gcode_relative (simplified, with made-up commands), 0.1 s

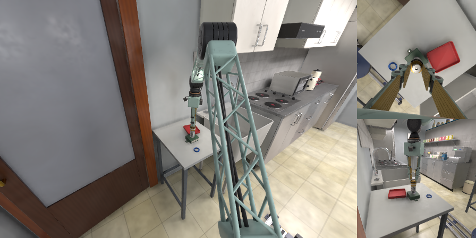R 804 -463 181, 0 0 -100, 67 -74 0, 37. Camera 56 161 780, 73 -47 -51, -54 -84 0

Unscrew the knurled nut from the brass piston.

G91 G1 X0.0 Y0.0 Z0.0 A-0.1 B-0.2 C-8.8 S37.1
